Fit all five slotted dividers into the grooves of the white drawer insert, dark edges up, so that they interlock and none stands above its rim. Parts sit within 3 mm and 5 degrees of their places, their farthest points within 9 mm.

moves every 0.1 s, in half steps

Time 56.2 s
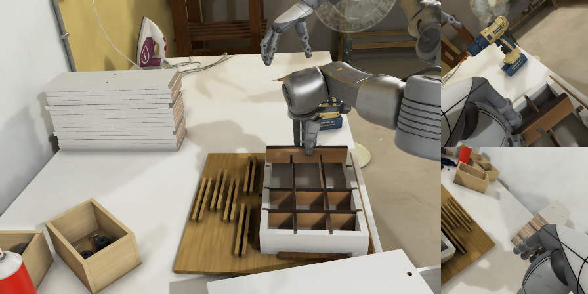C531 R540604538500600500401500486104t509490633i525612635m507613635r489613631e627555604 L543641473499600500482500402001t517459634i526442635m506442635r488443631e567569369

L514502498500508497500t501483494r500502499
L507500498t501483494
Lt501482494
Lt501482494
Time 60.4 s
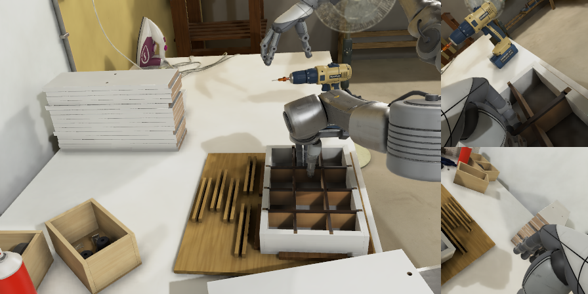C531 R540604539500600500401500486104t509490633i525612635m507613635r489613631e627555604 L545657473500600500481500402004t517461634i523440636m507441635r489442631e564578371

L503490497t500500499m500499500r500499500
L504478498t500502500i500497500m500497500r500497500
L503460500t500502499i500497499e504476501
L503442500
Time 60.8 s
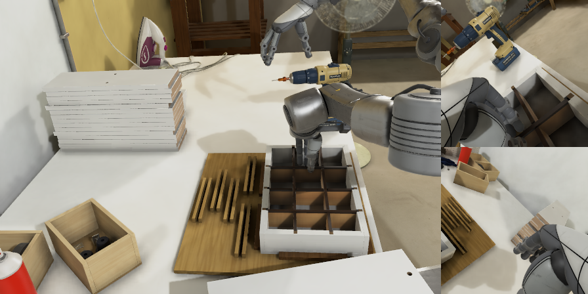C531 R540604538500600500401500486104t509490633i525612635m507613635r489613631e627555604 L545651473500600500481500402008t516462633i523438635m507438635r489439631e565575370

L501422498t499504500i500496500m500495500r500494500
L503410497t499507501i501493501m500492500r500491500
L501414498t498509501i501490500m500489500r500490500e511460499
L503430500t498509500i501490500m500490500r500489500
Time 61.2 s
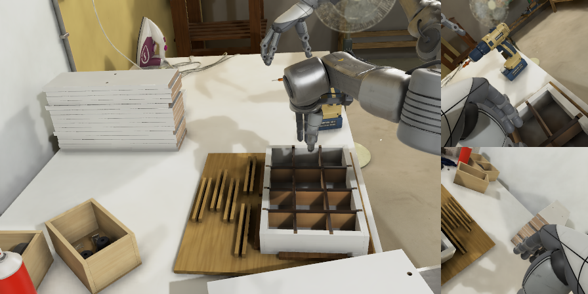C531 R540604538500600500401500486104t509490633i525612635m507613635r489613631e627555604 L545634473500600500481500402026t515470634i524429635m507428635r489429631e567567369

L503450500t499506500
L503468497i501497500
L503486497
hold
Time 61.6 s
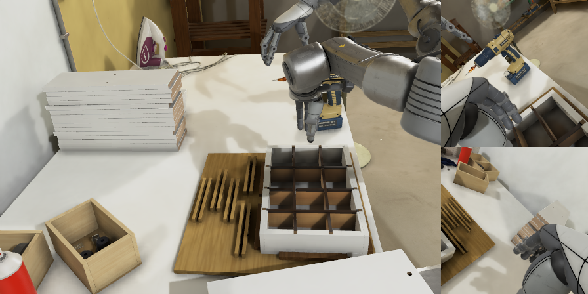C531 R540604538500600500401500486104t509490633i525612635m507613635r489613631e627555604 L545629473500600500481500402035t514475634i525424635m507424635r489423631e569564369

hold
hold
hold
hold
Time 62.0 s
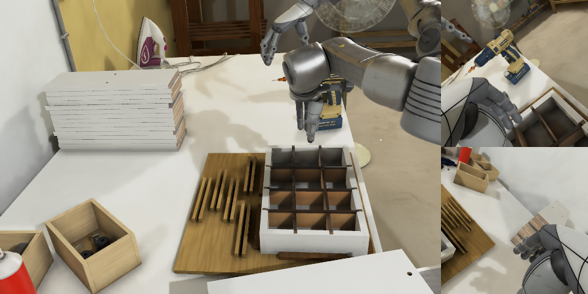C531 R540604539500600500401500486104t509490633i525612635m507613635r489613631e627555604 L545629473500600500481500402035t514475634i525424635m507424635r489423631e569564369

hold
hold
hold
hold
